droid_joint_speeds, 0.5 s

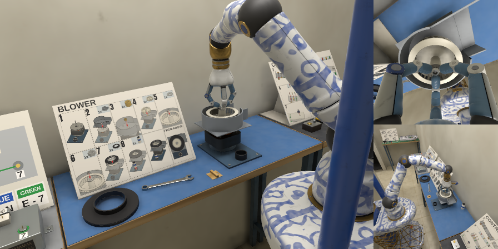R joints -48 37 -56 89 31 71 124, 541 93 989, 0 -1 -100, -72 -69 1, 17, tips 0 -16 133, 14 9 133, -14 8 133. Torso joints 496. Base. Camera -359 518 1351, 88 -28 -39, -33 -94 -7

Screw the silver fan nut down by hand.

[-0.01, 0.01, -0.01, -0.01, 0.01, 0.01, 0.11, 1.00, 0.000, 0.012, -0.005, -0.017, -0.008, -0.008, 0.013, -0.009, -0.008, 0.000, 0.000, 0.000, 0.000]
